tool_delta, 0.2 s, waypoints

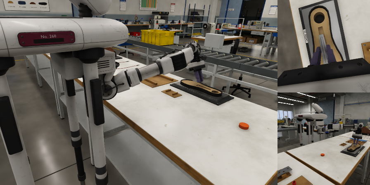R 408 395 1143, 26 90 -35, -80 0 -59, 19. Base. Camera 1320, 1 39 92, 100 -2 0

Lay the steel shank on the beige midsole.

R497500512501493500482 B500500500
